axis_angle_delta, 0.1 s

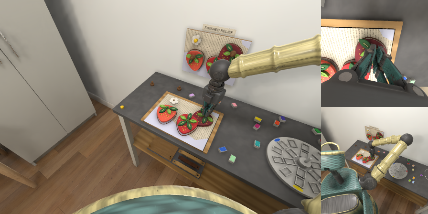R 593 -316 63, 0 -1 -100, -82 -57 1, 5. Base. Head -8 46. Camera 130 -12 610, 69 -9 -72, -14 -99 0

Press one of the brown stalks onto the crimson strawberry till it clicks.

position: 0.1 0.1 0.2; rotation: 0.16 -0.07 0.98 0.5; gripper: 0.0
base: 0.0 0.0 0.0
